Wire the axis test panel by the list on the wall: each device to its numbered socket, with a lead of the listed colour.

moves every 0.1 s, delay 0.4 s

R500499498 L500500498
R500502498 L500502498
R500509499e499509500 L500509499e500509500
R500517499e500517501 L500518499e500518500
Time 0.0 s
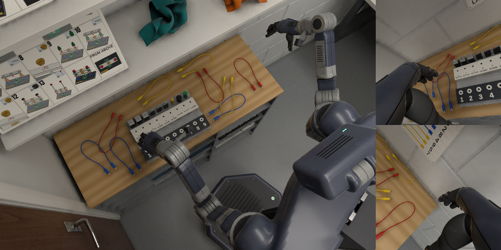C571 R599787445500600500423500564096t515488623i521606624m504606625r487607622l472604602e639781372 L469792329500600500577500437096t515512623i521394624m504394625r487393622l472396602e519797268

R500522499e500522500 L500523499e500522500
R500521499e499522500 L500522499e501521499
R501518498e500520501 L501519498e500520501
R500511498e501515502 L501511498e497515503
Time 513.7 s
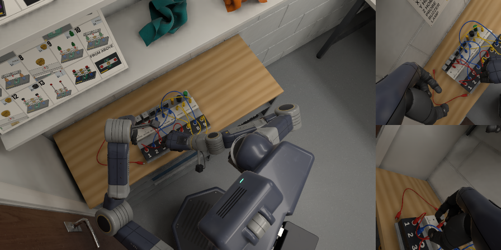C571 R478813332461592507410460517011t515528624i515566625m506543574r490540566l479539560e595775351 L451761328506595471520470407012t515472624i515434625m506457574r490460566l479461560e440752259

B502489535
B503486548
B504483558
B505481566
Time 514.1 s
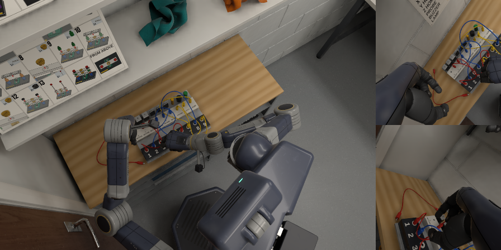C571 R477813332461592507410461517011t515528624i515566625m506543574r490540566l479539560e594775352 L451761327506595471520470407012t515472624i515434625m506457574r490460566l479461560e440752259

B505480571
B505480572
B505480571
B505481566
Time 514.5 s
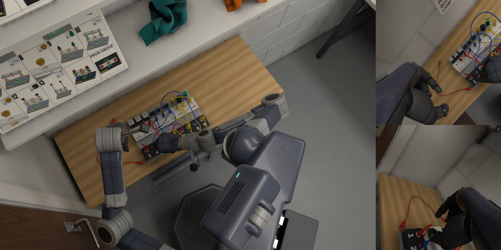C571 R468813328461592502408461504011t515528624i515566625m506543574r490540566l479539560e581775364 L442761320510595472533470410012t515472624i515434625m506457574r490460566l479461560e441752251

B504483559
B503486548
B502490535
B501494521
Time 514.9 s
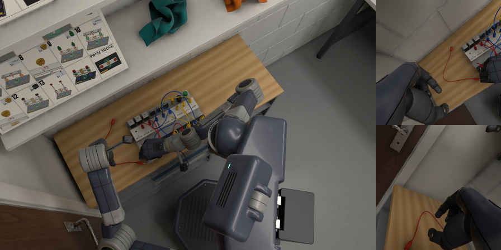C571 R454813320461592493409461484011t515528624i515566625m506543574r490540566l479539560e557775379 L431761306516595475551470420012t515472624i515434625m506457574r490460566l479461560e445752238

hold
hold
hold
hold
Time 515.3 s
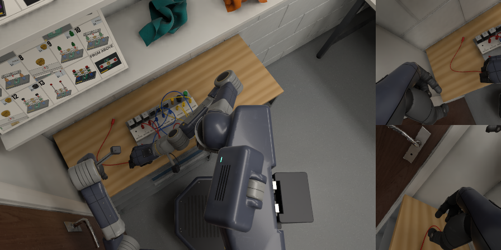C571 R446813312463592487413461471011t515528624i515566625m506543574r490540566l479539560e539775387 L425761296520595478563470428012t515472624i515434625m506457574r490460566l479461560e449753231

hold
Re501503498
Re509511491
Re515518485
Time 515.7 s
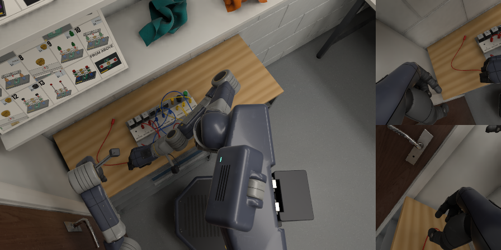C571 R446813311463592487413461470011t515528624i515566625m506543574r490540566l479539560e538775387 L425761294520595478564470429012t515472624i515434625m506457574r490460566l479461560e450753230

Re517520481
Re516519480
Re515519479
R501500499e514519477
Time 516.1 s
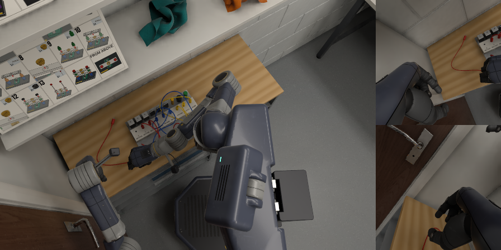C571 R445813312463592487413461470011t515528624i515566625m506543574r490540566l479539560e540777385 L425761295520595478564470429012t515472624i515434625m506457574r490460566l479461560e450752230

Re513518476
Re512517475
Re511517473
Re510517472
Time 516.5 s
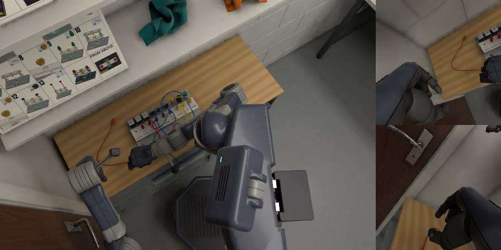C571 R446813311463592487413460470011t515528624i515566625m506543574r490540566l479539560e547786377 L425761295520595478564470429012t515472624i515434625m506457574r490460566l479461560e450752230

Re509516471
Re508515470
Re506514470
Re505513470
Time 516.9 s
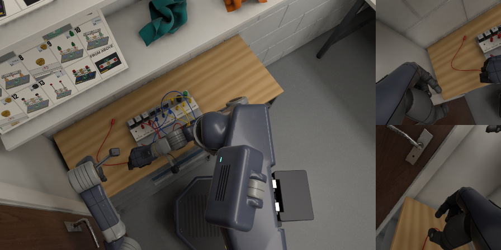C571 R446813311463592487413460470011t515528624i515566625m506543574r490540566l479539560e553793365 L425761295520595478564470429012t515472624i515434625m506457574r490460566l479461560e450752230

Re503511469
R491498504501501500500e487518471
R474496512504503499500e463529472
R462497518508505499500
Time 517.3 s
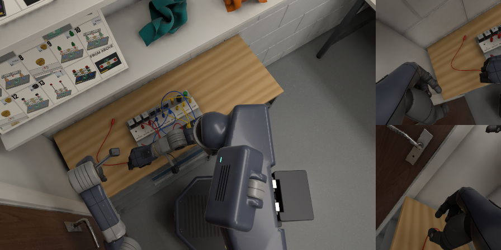C571 R446813311463592487413460470011t515528624i515566625m506543574r490540566l479539560e557799353 L425761295520595478564470429012t515472624i515434625m506457574r490460566l479461560e450752230

R458501521512508498500
R460506523514511498500
R465509523515511498500
R469512523516511498500
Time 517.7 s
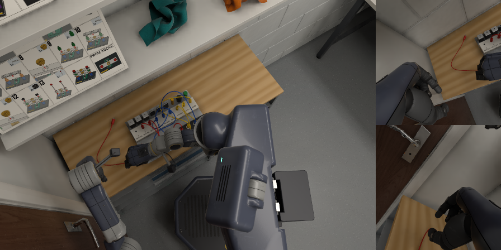C571 R440812314463592490413461471011t515528624i515566625m506543574r490540566l479539560e551808340 L425761294520595478564470429012t515472624i515434625m506457574r490460566l479461560e450752230

R472515523516511497500
R474517522515511497500
R475518522515511497500
R476519523516511496500
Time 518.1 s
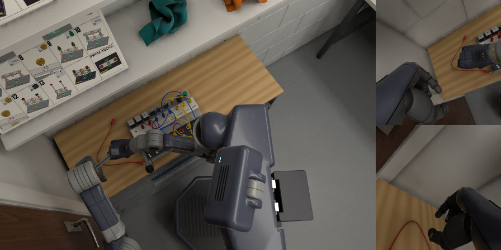C571 R423815325466593513408470476011t515528624i515566625m506543574r490540566l479539560e529816326 L424761294520595478564470429012t515472624i515434625m506457574r490460566l479461560e450752230

R478519524516511496500
R481520526515511496500
R485522528515511495500
R491524531515511495500
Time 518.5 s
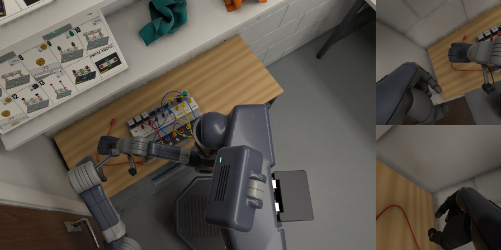C571 R411822336476589538403479486011t515528624i515566625m506543574r490540566l479539560e517817317 L425761295520595478564470429012t515472624i515434625m506457574r490460566l479461560e450752230

R499525534515510495500
R504527537514510494500
R507529540514510494500
R507527538511508495500
